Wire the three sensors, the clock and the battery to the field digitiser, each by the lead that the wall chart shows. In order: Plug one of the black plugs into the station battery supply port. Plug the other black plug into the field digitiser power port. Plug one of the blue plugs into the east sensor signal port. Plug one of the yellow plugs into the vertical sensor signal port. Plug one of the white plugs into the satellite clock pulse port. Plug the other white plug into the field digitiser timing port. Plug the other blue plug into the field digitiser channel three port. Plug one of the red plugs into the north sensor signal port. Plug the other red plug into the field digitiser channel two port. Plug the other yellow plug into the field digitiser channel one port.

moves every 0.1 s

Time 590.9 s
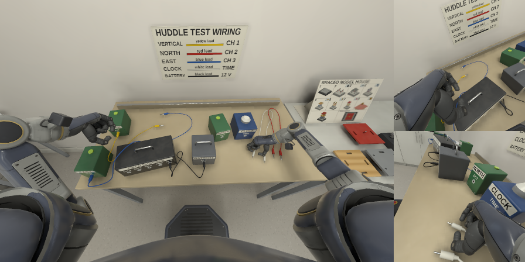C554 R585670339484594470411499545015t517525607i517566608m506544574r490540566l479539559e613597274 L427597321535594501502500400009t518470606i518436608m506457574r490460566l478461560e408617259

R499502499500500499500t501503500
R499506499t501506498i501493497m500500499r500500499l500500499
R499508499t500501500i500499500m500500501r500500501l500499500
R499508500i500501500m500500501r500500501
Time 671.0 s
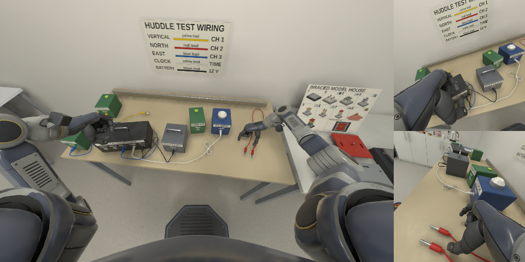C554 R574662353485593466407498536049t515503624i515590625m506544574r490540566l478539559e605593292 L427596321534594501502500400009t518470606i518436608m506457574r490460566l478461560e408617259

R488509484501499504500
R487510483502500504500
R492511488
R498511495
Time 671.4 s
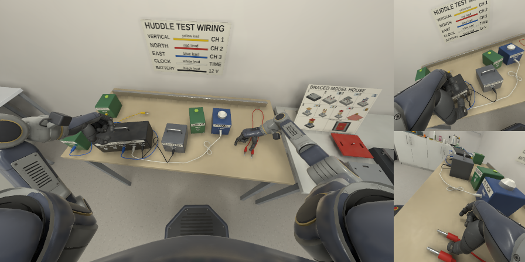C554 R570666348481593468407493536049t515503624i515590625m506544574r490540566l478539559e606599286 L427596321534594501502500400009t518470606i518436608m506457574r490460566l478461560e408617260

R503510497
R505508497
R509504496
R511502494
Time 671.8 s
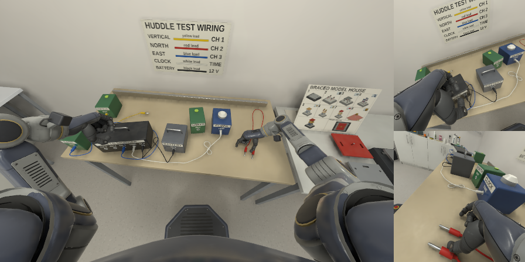C554 R573669347481593467407494536046t517506624i515590625m506544574r490540566l478539559e605599286 L427596321534594501502500400009t518470606i518436608m506457574r490460566l478461560e408617259

R512502494e503496499
R511501495t498497500
R508501496t497496500
hold
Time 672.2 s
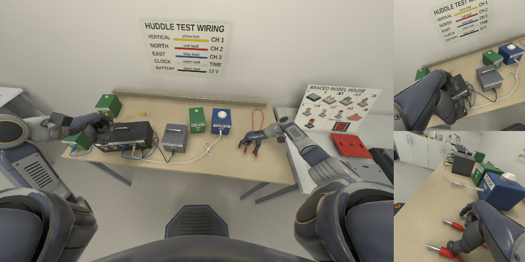C554 R576669346481593467407494536046t517506625i515590625m506544574r490540566l478539559e606599285 L427597321534594501502500400009t518470606i518436608m506457574r490460566l478461560e408617259

hold
Rt496496499
Rt498498498i500497496
R500502499500500500500t499505493i500488482
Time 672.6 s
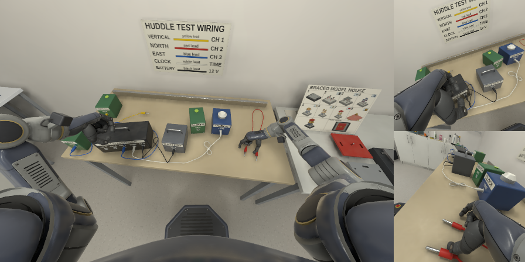C554 R576669346482593467407494536046t516504623i515587623m506544574r490540566l478539559e607599285 L427597321534594501502500400009t518470606i518436608m506457574r490460566l478461560e408617259

Rt500511485i501489483
R499500499500500499500t500512484i501491488
R498499499t501510488i502491497
R498499499500500499500t501510495i501490500
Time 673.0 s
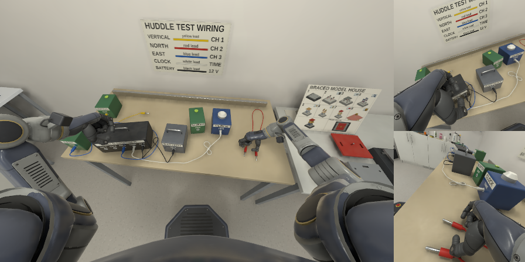C554 R576670346483593467407495536025t517518607i517572608m506544574r490540566l478539559e606599285 L427596321534594501502500400009t518470606i518436608m506457574r490460566l478461560e408617259

R499499499499500499500t500506499i500495500
R499499499499500498500t500503500i500496500
R499500499
R499500499500500499500t500501500
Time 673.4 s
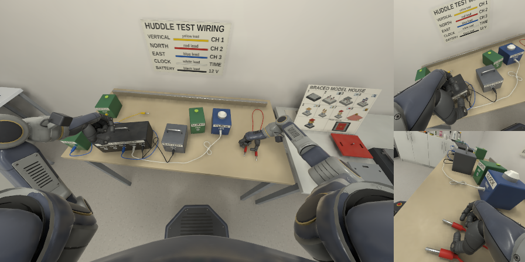C554 R575670346485593466407498536018t517523607i517567608m506544574r490540566l478539559e606598285 L427596321534594501502500400009t518470606i518436608m506457574r490460566l478461560e408617259

R499499499500500499500t500503500
R498499499499500498500t501504500
R499500499t500501499i500498499
R499503499t501504498i501494498m500500498r500500498l501500499
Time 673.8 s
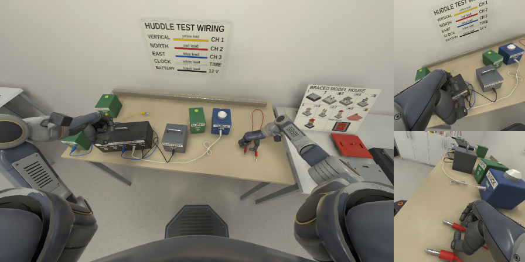C554 R575670346487593465407500536014t517526606i517566607m506544574r490540566l478539559e606598286 L427596321534594501502500400009t518470606i518436608m506457574r490460566l478461560e408617259

R500507499t500501499i500498499m501500500r500499500l501500500
R500508499t500504499i500497499m500500499r500500498l500500499
R499508499t500500501i499503501m500500502r500500501l500500501
R499507499t500499501
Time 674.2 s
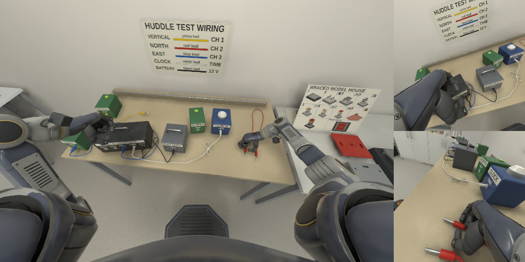C554 R575674346487593465407500536010t517529605i518564607m506544573r490540565l479539559e605599287 L427596321534594501502500400009t518470606i518436608m506457574r490460566l478461560e408617259

R500505499
hold
hold
Ri500501501
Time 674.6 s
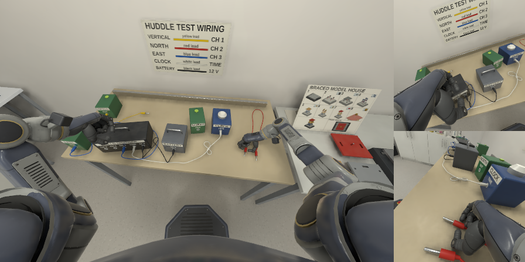C554 R575675346487593465407500536012t518528606i517566607m506544574r490540566l479539560e604600287 L427597321534594501502500400009t518470606i518436608m506457574r490460566l478461560e408617259

hold
hold
Rt499504501i500496501
R500500499t500504501
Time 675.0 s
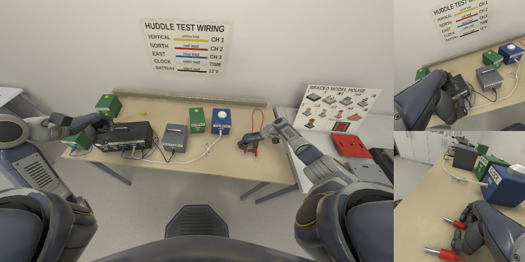C554 R575674346486593465407500536010t518529606i518564608m506544574r490540566l479539560e604600287 L427597321534594501502500400009t518470606i518436608m506457574r490460566l478461560e408617259

Ri501495500
Rt500503500i501495500
Ri501495500
Rt499502500i500495500
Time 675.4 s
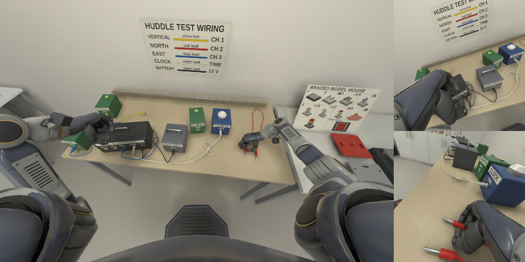C554 R575674346487593465407500536004t518533606i519559608m506544574r490540566l479539560e604600287 L427597321534594501502500400009t518470606i518436608m506457574r490460566l478461560e408617259

Rt500499499i500499499
Rt500503498i500496498m500500498r500500498l500500499
Rt501507497i501494496m500500497r500500497l501500497
Rt501505498i501495498m500500497
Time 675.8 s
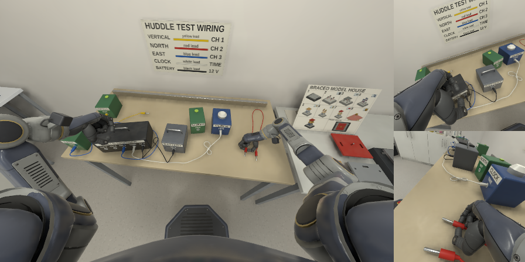C554 R575675346487593465407500536002t518533605i518558607m506544573r490540565l479539558e604600287 L427597321534594501502500400009t518470606i518436608m506457574r490460566l478461560e408617259

Rt500505498i501495498m500500497r500500497
Rt500501499i500498499m500500497r500500497l501500498
R500497499m500500497l500500498
R500494499t500502499i501497499m500500497r500500497l500500498
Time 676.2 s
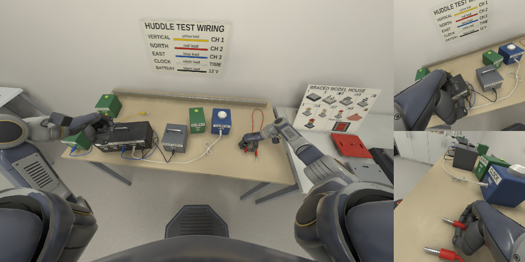C554 R575674346487593465407500536002t518534605i518558607m506544569r490540561l479539555e604600287 L427596321534594501502500400009t518470606i518436608m506457574r490460566l478461560e408617259

R500492499t500501500i501497499m500500497l500500498
R500491499m500500497r500501497l500501498
R500487499t500503499i500495498m500500497l500501498
R500483499m500501498
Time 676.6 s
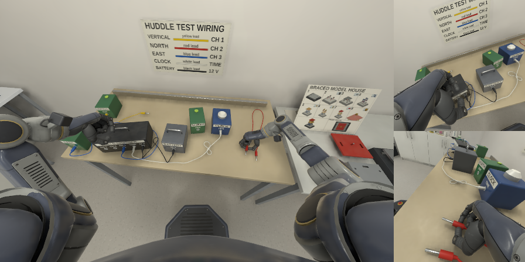C554 R575669346487593465407500536002t518534606i518558608m506544565r490541558l479540553e606599286 L427596321534594501502500400009t518470606i518436608m506457574r490460566l478461560e408617259

R500484498e508493498
R500487498m500501499r500501499l500501499
R500492499
hold
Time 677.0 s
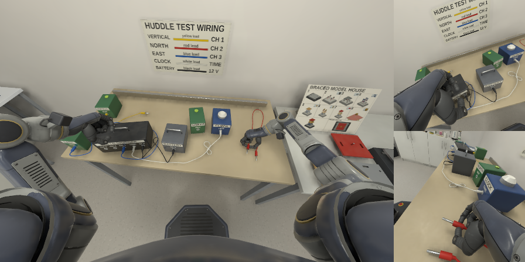C554 R575664346487593465407500536003t518534606i518558608m506545564r490542557l478541552e609596284 L427596321534594501502500400009t518470606i518436608m506457574r490460566l478461560e408617259

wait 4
R499499499
hold
R499500499
hold
hold
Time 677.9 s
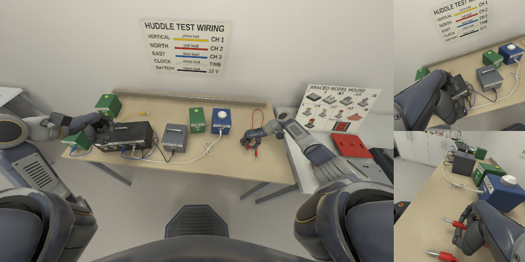C554 R575665346487593465407500536003t518534606i518558608m506545564r490542557l478541552e609596284 L427596321534594501502500400009t518470606i518436608m506457574r490460566l478461560e408617259

R496498498500504500500t500505498i501495498r499501500
R492497498500509499500t501507496i502492496
R487496496500515499500t501508496r500501499
R483495495500520499500i501491496r500501499
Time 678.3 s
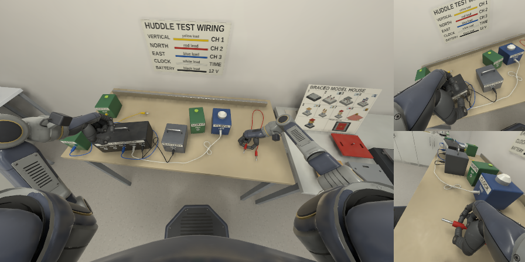C554 R570663345482593467414501552002t518534606i519557608m506545564r490543557l478541552e610599278 L427596321534594501502500400009t518470606i518436608m506457574r490460566l478461560e408617259

R480494495499524499500t501508496m500500499
R477493495499527499500t501509496e505509468
R475493495499529499500t501511494i502489494
R475493495499529499500t502513493i503488493
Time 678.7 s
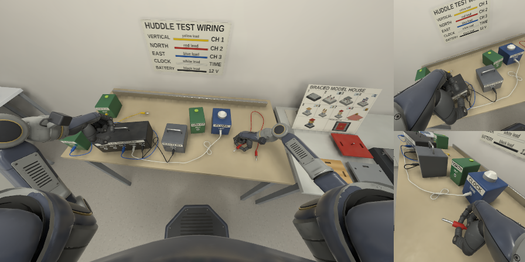C554 R561661344473593474438504579002t518534606i518557608m506545563r490543556l478541551e612603264 L427596321534594501502500400009t518470606i518436608m506457574r490460566l478461560e408617259

R475493495499529499500t502515492i503486491
R474493494499529500500t502516491i503485490
R474493494499528500500t502518490i504483489
R474493495499528500500
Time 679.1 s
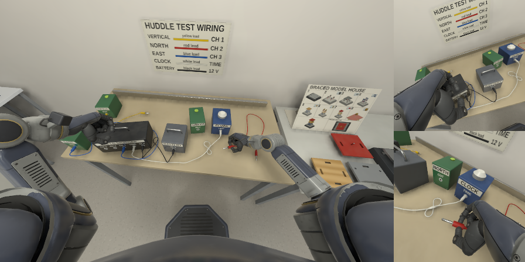C554 R548658342464593489483505598001t518534606i519557607m506545563r490543556l478541551e609608254 L427596321534594501502500400009t518470606i518436608m506457574r490460566l478461560e408617260

R475494496499529500500
R476495497498529500500
R476496499498529500500
R476498500498529500500
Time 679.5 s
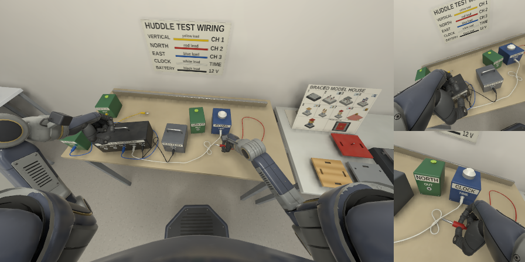C554 R538655342461592502521507597001t518534606i519556607m506545563r490543556l478541551e591622248 L427596321534594501502500400009t518470606i518436608m506457574r490460566l478461560e408617260

R476500501498529500500
R476501502498529500500
R477503502498528500500
R478506502498526500500e414504489
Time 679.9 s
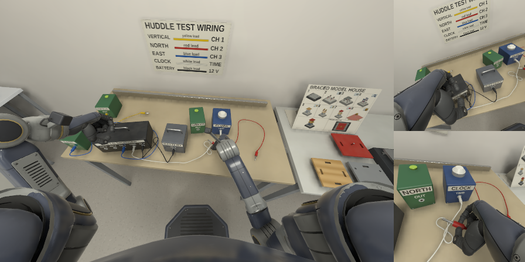C554 R526655344464592518565510576001t518534606i519557607m506545563r490543556l478541551e561631246 L427596321534594501502500400009t518470606i518436608m506457574r490460566l478461560e408617260

R478507502498526500500e418493493
R477506506499527500500e424486500
R475507507499528500500e433481507
R476507507499528501500e443477513
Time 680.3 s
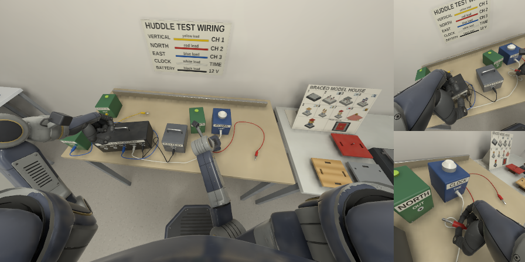C554 R517658348472592528588512547001t517534606i519556607m506545563r490543556l478541551e528626246 L427596321534594501502500400009t518470606i518436608m506457574r490460566l478461560e408617260

R479505507499525501500t502516491i503485491l500501499
R482504506499522501500t502513493i502488493r500500499
R487503503500517500500t502509496i502492496m500501499r500501499
R492502502501511500500t502508496i500492496
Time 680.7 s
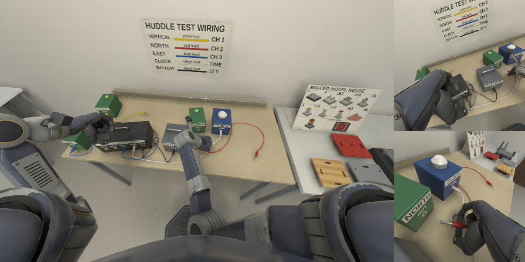C554 R509660351482592535598513515002t517534606i523556608m506545562r490543556l478542551e512617252 L427597321534594501502500400009t518470606i518436608m506457574r490460566l478461560e409617259

R497501501500505501500
hold
R500500498500500500500
hold
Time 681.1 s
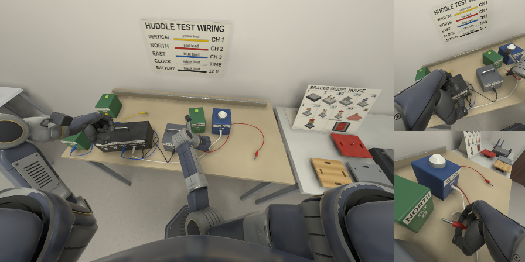C554 R508660351483592536599514510002t518534606i519557608m506546562r490544555l478542550e510615254 L427596321534594501502500400009t518470606i518436608m506457574r490460566l478461560e409617259

hold
hold
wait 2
R503500499
hold
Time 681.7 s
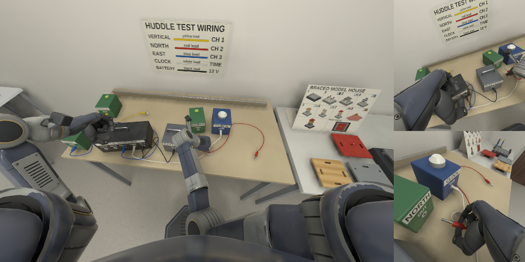C554 R508660351483592536599514511002t518534606i519557608m506546562r490544555l478542550e510615254 L427596321534594501502500400009t518470606i518436608m506457574r490460566l478461560e409617259

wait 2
R501499499
R502499499 B500501500
R504499499 B500503500
R505499499 B500504500
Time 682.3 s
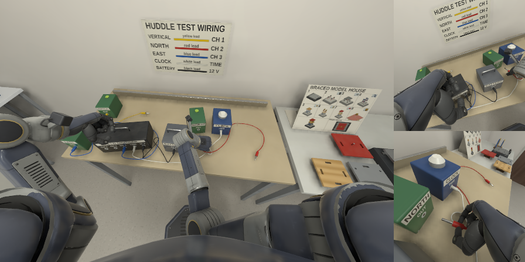C554 R509660351483592536598514511002t518534606i519557608m506546562r490544555l478542550e510616253 L427596321534594501502500400009t518470606i518436608m506457574r490460566l478461560e409617259

R505499499 B500505500
R507500499 B501506500
R508500499 B501507500
R509500499 B500508500
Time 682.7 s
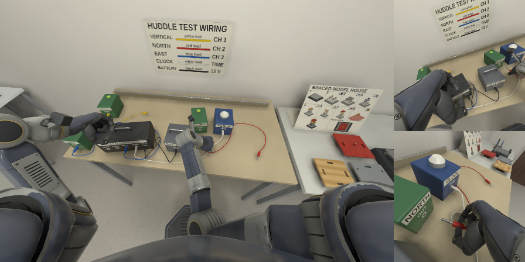C554 R512660351483592536598514511002t518534606i519557608m506546562r490544555l478542550e512616253 L427597321534594501502500400009t518470606i518436608m506457574r490460566l478461560e409617259

R510499499 B500510500
R511499498 B501511500
R512499498 B501511500
R513500499 B500512500
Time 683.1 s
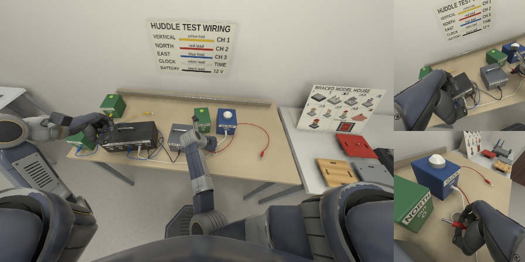C554 R517660351483592536598514511002t518534606i519557608m506546562r490544555l478542550e514617252 L427597321535594501502500400009t518470606i518436608m506457574r490460566l478461560e409617259

R514500499 B500513500
R515499498 B501513500
R515499498 B501514500
R515500499 B501515500
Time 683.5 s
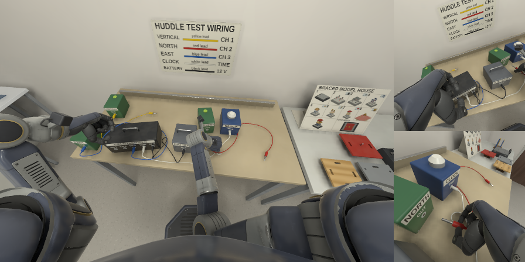C554 R523660351483592536598514511002t518534606i519557608m506546562r490544555l478542550e516619251 L427596321534594501502500400009t518470606i518436608m506457574r490460566l478461560e409617259

R515500499 B501515500
R517499499 B501515500
R518499498 B501516500
R517499498 B501517500
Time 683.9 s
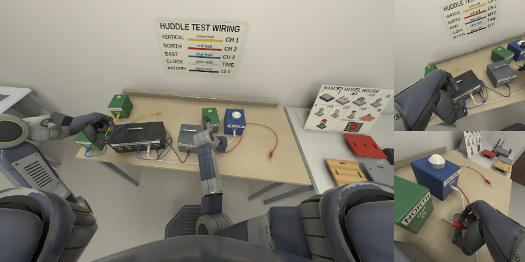C554 R529660351483592536598514511002t518534606i519557608m506546562r490544555l478542550e517620251 L427596321534594501502500400009t518470606i518436608m506457574r490460566l478461560e408617259

R517500498 B501517500
R517500499 B501516500
R517499499e508505501 B501516500
R518499498 B501516500
